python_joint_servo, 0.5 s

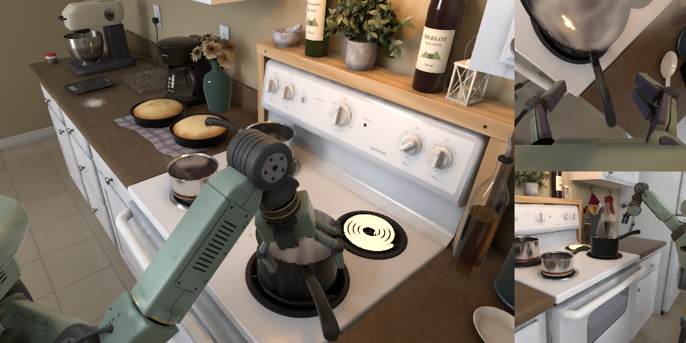R joints 119 104 -51 71 -94 112 -50, 301 -595 187, 18 -30 -94, 4 -95 31, 106. Torso joints 570. Camera -185 -584 681, 83 12 -54, 14 -99 -1
arm.servo_j([2.081, 1.814, -0.884, 1.236, -1.640, 1.946, -0.866])
arm.gripper.move(0.106)
torso.move(0.570)

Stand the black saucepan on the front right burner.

arm.servo_j([2.078, 1.833, -0.867, 1.374, -1.771, 1.974, -0.813])
arm.gripper.move(0.120)
